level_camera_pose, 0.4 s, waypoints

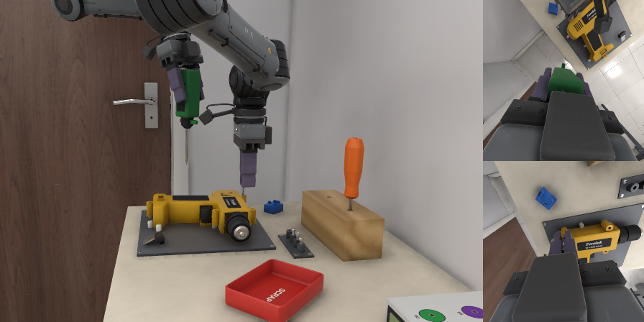R 18 223 929, 0 100 0, 18 0 -98, 8. L -117 57 1046, 24 95 -22, -64 -1 -77, 46. Base. Camera 297, 0 19 98, 100 -2 0
R504556482500600500518500402008 L471514512524595478436499423046 B500500500

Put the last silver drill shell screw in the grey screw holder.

R511552473500600500539500408000 L471514512525594478436499423037
